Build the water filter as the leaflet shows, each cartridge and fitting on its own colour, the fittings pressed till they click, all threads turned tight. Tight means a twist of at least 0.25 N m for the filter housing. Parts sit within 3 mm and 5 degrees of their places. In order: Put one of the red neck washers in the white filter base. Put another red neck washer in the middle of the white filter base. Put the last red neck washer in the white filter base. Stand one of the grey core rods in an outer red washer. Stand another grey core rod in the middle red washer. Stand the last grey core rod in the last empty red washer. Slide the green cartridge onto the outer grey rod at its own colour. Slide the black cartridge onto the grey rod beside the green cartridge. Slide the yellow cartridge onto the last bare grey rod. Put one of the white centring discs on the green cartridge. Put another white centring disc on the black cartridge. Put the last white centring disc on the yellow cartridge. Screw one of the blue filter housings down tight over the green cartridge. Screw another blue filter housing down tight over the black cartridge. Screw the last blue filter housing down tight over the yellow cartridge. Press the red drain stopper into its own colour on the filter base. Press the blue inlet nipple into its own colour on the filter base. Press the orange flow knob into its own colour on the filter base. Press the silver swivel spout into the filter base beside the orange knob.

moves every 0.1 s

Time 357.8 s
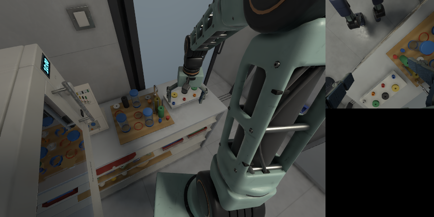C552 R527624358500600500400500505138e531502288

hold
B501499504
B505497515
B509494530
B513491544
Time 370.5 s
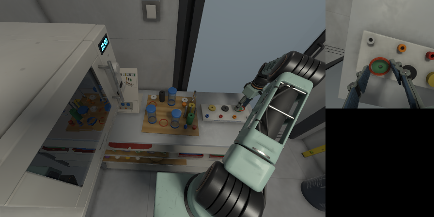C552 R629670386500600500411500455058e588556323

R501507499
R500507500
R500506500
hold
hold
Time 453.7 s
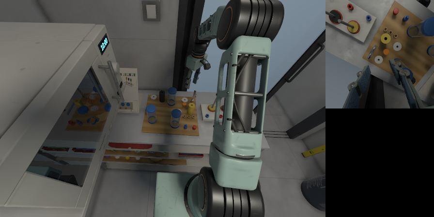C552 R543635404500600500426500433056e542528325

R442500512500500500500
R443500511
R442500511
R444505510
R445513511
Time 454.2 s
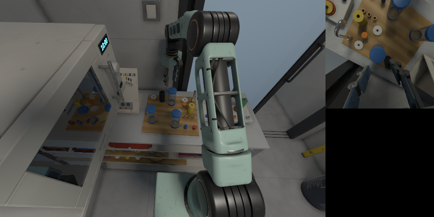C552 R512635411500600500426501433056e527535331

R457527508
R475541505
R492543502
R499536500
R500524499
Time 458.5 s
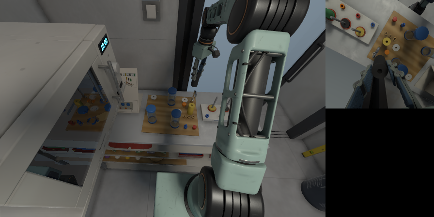C552 R551618401500600500426500433039e545522319

R556499487
R556499487
R556500487
R556500487
R556501487
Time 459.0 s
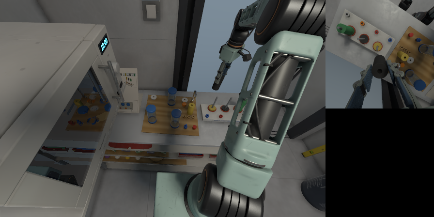C552 R582618394500600500426500433039e557522315

R555504487
R548513489
R540522491
R525525494
R512523497
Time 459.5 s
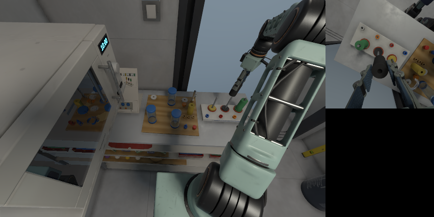C552 R605626388499600500426499433039e568527315

R503514499
R501504500
hold
hold
R499500499
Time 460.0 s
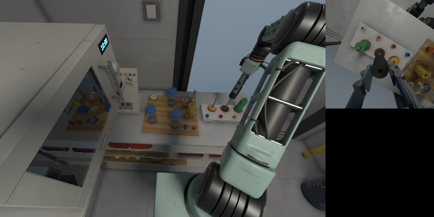C552 R607630388500600500426500433039e569528316

hold
R500500499
R500501499
R500503500
R500505500
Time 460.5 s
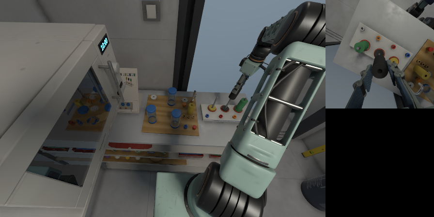C552 R606631388500600500426500433039e569528316

R500507500
R500507500
hold
R499507499
hold
hold
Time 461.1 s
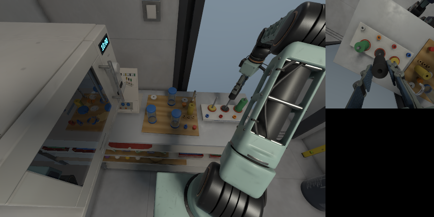C552 R607631388501600501426501433039e569528317

R500501499
R500495499
R500494500
hold
hold
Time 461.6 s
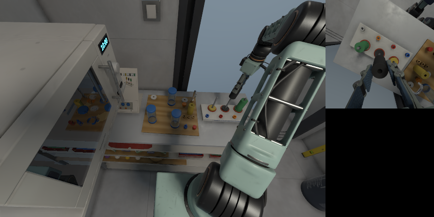C552 R606629388500600500426500433039e569528316

hold
R505495495
R510491489
R516491482
R519495479
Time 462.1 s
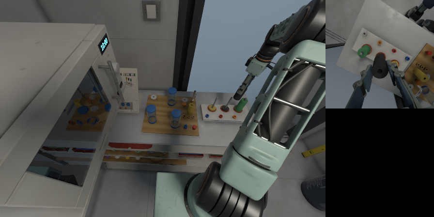C552 R610627383500600500426500433039e570526313

R518497481
R514497485
R508499491
hold
hold
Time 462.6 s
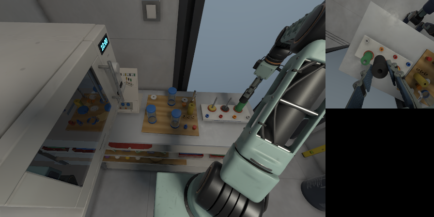C552 R616626376500600500426500433039e572524309

hold
R494494507
R487490515
R479494523
R476503526
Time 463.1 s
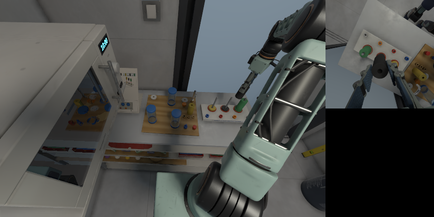C552 R610623384500600500426500433039e570525312

R482514519
R492519509
R498513502
R500504500
hold
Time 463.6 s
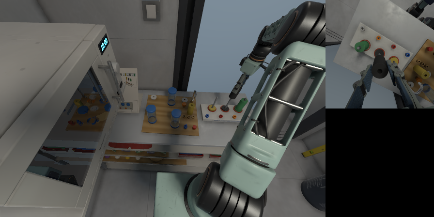C552 R606630388500600500426500433039e569528316

hold
R500500500
R499501500
R499503500
R500506499
R500507499
R501506500
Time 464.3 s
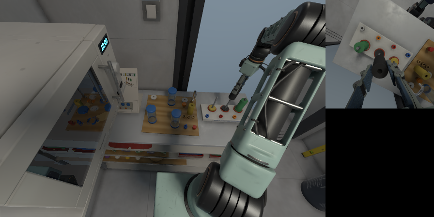C552 R606631388500600500426500433039e569528316

R500507500
hold
hold
R499500499
R499495499
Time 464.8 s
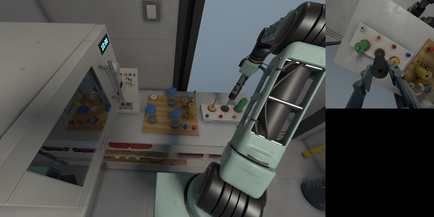C552 R606631388500600500426500433039e569528316

R500494500
hold
hold
hold
R505495495
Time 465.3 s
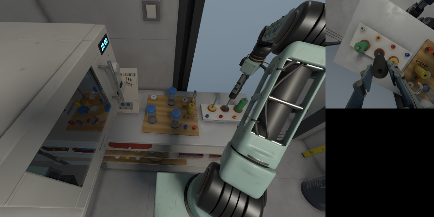C552 R606630388500600500426500433039e569528316

R510491489
R516491483
R519494480
R519496480
R514497485
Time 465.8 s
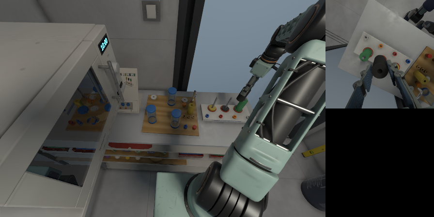C552 R614626380500600500426500433039e572524310

R507499492
hold
hold
R494495507
R487491514
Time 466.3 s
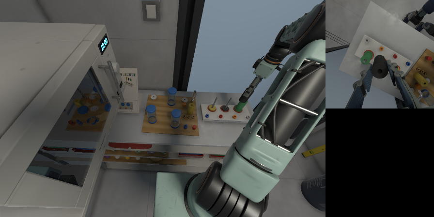C552 R615625378500600500426500433039e572524310

R480495521
R477503525
R482514519
R491519509
R497513502
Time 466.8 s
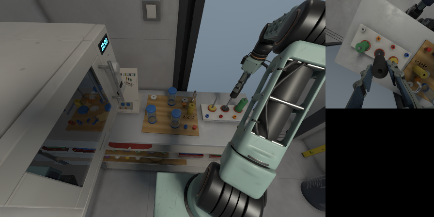C552 R606628387500600499426500433039e569528316

R500504500
hold
hold
R500500501
R500501501
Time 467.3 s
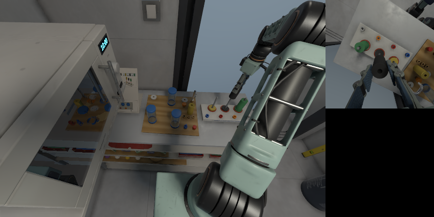C552 R606629388500600500426500433039e569528316

R500504501
R500506500
R500507500
R500506500
R500504500
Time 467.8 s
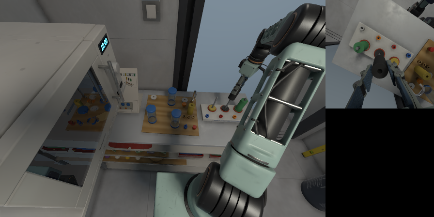C552 R606633388500600500426500433039e570529317

hold
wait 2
R500499499
R500501499
R501510500
R501521501
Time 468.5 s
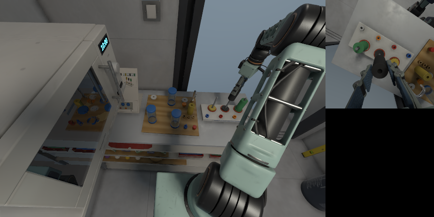C552 R606633388500600500426500433039e570530317

R501527501
R500529500
R500531500
R500533499
R500528500
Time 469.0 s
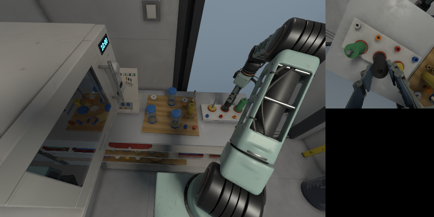C552 R607651388500600500426500433039e573537322

R500521500
R500511500
hold
hold
hold
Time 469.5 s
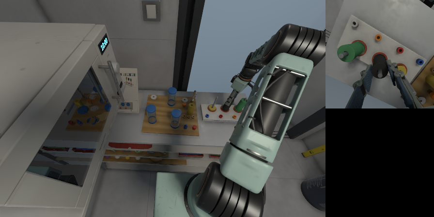C552 R607657388500600500426500433039e574540323

hold
R500500500500500500517
hold
hold
hold
hold
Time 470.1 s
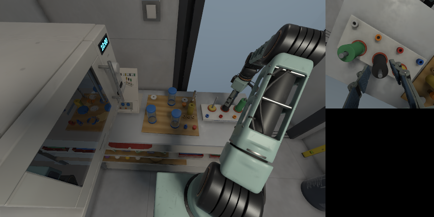C552 R607657388500600500426500433056e574540323

hold
R500494500
R500483500
R498470500
R494459500500501500500
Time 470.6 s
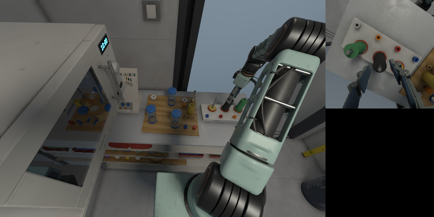C552 R606647388500600500425500433056e572536321

R482459499500504500500
R465467498500507500500
R452482497499509500500
R447499497499511500500e469485499
R446511497499511500500
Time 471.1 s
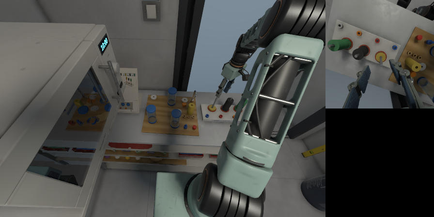C552 R583637387501600500416501446056e559523316

R445514497500511500500
R445515497500511501500
R445516497500511501500
R449520497500510500500
R456525497500509500500
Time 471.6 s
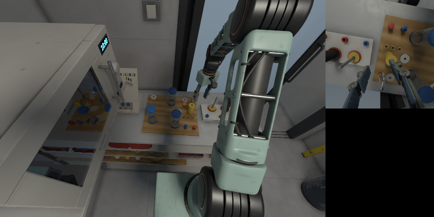C552 R554647385501600501407501464056e544521319

R468527498500507500500
R481527499
R492519499500501501500
R498509499
hold
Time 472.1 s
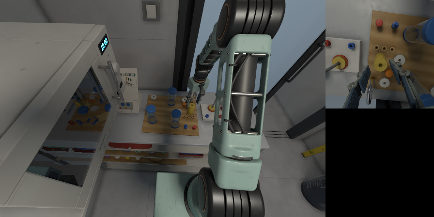C552 R547657385500600500405500469056e540526323

R500500500500500500500
hold
hold
R499509500
R499519500
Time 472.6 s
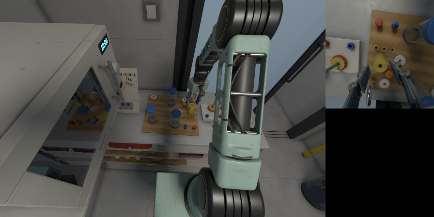C552 R547660385500600500405500469056e540527324

R499522500
R500517501
R500510500
hold
hold
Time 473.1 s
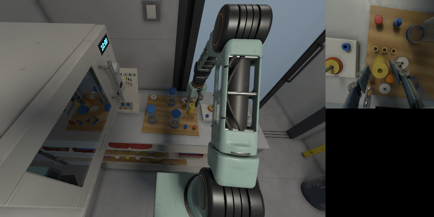C552 R547666385500600500405500469056e540531328

hold
R500500500500500500478
hold
hold
hold
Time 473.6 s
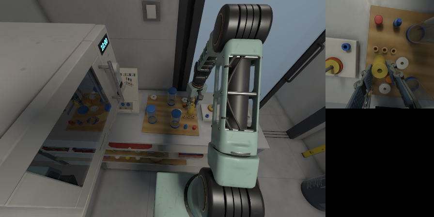C552 R547666385500600500405500469037e540531328

hold
hold
R500498500
R500488500
R500475500
R500461500
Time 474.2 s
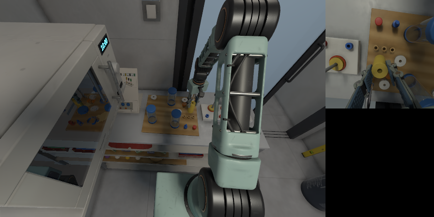C552 R547658385500600500405500469037e540528325

R500451501
R500445501
R500442501
R504442501
R510444502
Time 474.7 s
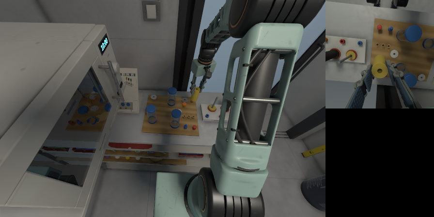C552 R548627385500600501405501469037e539515311

R528458504
R545475506
R556490508
R557501508
R553513507
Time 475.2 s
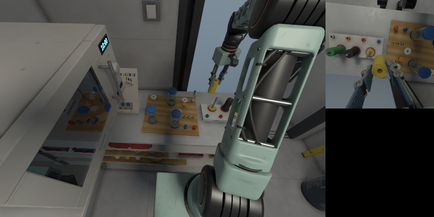C552 R574619388500600500405500469037e548516311

R545522505
R528526503
R514525502
R504515501
hold
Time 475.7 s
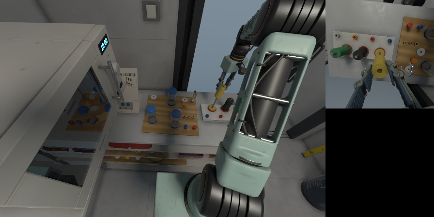C552 R585630390500600500405500469037e555523317

R499500499
hold
hold
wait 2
R500501499
R500503499
